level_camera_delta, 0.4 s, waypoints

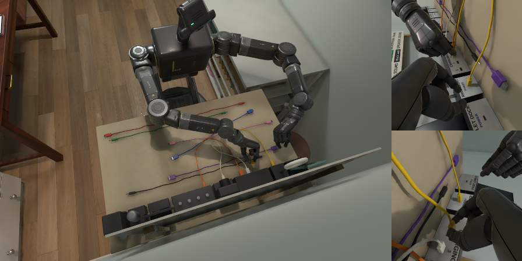R 322 945 298, 25 63 -74, 95 -1 31, 3, tips 16 35 124, 16 61 126, 6 45 63, -10 43 56, -22 41 51. L 471 911 365, 20 63 -75, 97 -1 25, 5, tips 15 -33 124, 16 -61 126, 7 -43 70, -10 -41 63, -22 -40 58. Base. Camera 997, 5 90 43, 100 -6 0

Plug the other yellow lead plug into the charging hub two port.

R505514491500500499497t501509498i501491497m500500501r500500500l501500501 L543488530499496501500t500500500i500500500m500500503r500500503l500500502 B500500500
